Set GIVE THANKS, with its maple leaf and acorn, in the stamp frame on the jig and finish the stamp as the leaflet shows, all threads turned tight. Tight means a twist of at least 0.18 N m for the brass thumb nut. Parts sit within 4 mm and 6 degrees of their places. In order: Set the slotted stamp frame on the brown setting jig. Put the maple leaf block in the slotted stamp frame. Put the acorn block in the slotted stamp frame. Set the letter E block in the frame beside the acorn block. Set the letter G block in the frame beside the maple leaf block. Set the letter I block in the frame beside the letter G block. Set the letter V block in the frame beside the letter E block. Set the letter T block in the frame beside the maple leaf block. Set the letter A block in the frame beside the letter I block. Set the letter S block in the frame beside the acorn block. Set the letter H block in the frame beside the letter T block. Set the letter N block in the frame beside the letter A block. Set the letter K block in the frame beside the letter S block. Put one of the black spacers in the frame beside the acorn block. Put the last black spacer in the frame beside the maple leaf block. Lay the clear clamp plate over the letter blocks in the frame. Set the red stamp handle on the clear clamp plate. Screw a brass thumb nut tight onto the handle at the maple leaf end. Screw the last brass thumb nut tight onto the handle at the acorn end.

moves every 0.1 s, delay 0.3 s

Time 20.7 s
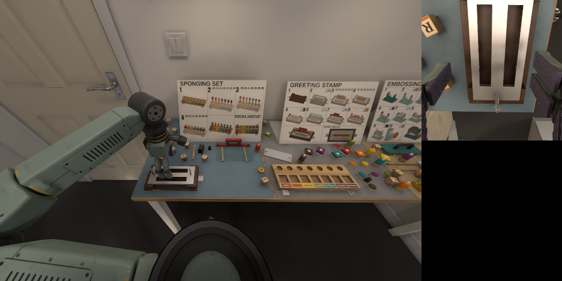C546 R459613328500600500503500400085e411566253 E500546

R481500559500467501500
R480500560501466501500
R480501559501466501500
R479501558501466501500
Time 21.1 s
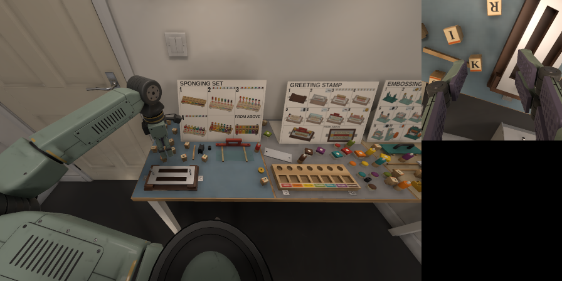C546 R453610347501600499543499410051e414560266 E500546

R479501560501465501500
R480501558501467501500
R481501555501468502500
R484504547501472502500
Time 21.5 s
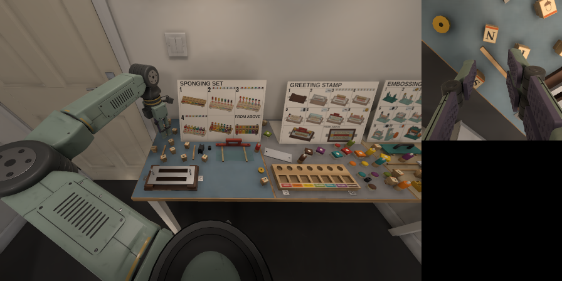C546 R445610369501600499577498436035e422558286 E500546

R488509535502479501500
R492516522502487501500
R495523511
R498519504
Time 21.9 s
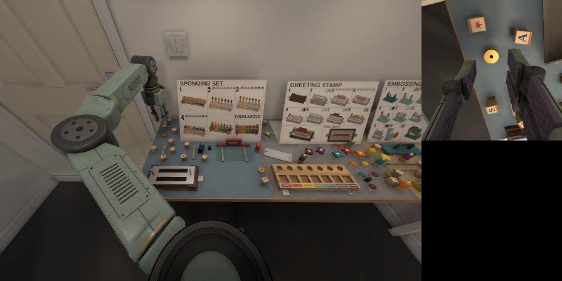C546 R436610395501600499599499483035e434560306 E500546

hold
R500501500
hold
hold
